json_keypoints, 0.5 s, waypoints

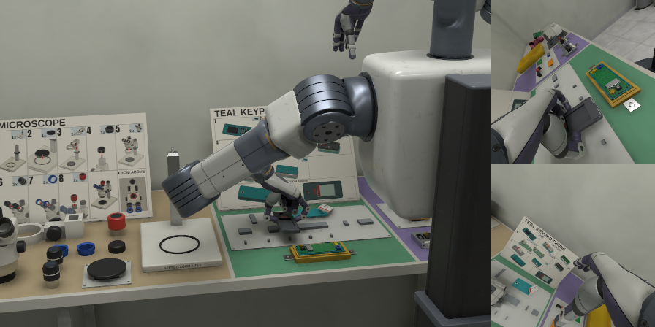R 543 30 1251, 0 0 -100, 100 0 0, 96, tips 15 -12 123, 21 106 124, 4 106 125, -13 107 122, -28 104 102. L 481 191 820, -4 3 -100, 2 100 3, 28, tips 17 -18 107, 16 -77 108, 6 -44 63, -10 -43 56, -22 -42 51. Base. Camera -1024 553 1530, 93 -16 -33, -17 -99 -1
{"right": {"points": [542.9, 29.4, 1371.0, 484.8, 29.5, 1251.0, 600.8, 29.6, 1250.9], "thumb": [14.9, -12.0, 123.1], "index": [21.1, 105.6, 124.2], "middle": [3.9, 106.3, 125.3], "ring": [-12.5, 106.7, 121.6], "little": [-28.1, 104.4, 102.2]}, "left": {"points": [485.4, 187.5, 940.1, 481.6, 214.5, 820.8, 480.6, 166.9, 819.6], "thumb": [16.6, -18.3, 106.9], "index": [16.4, -77.3, 108.1], "middle": [6.4, -44.4, 63.3], "ring": [-9.8, -43.0, 55.9], "little": [-21.5, -41.8, 51.0]}, "base": [0.0, 0.0, 0.000]}

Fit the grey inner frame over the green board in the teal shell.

{"right": {"points": [542.9, 29.4, 1371.0, 484.9, 29.4, 1251.0, 600.9, 29.5, 1250.9]}, "left": {"points": [437.2, 167.1, 943.4, 424.4, 180.1, 823.7, 444.3, 154.0, 823.2], "thumb": [16.3, -24.2, 105.4], "index": [17.4, -69.4, 105.4], "middle": [6.4, -44.4, 63.2], "ring": [-9.9, -42.9, 56.4], "little": [-21.1, -41.8, 51.0]}, "base": [0.0, -0.2, 0.000]}
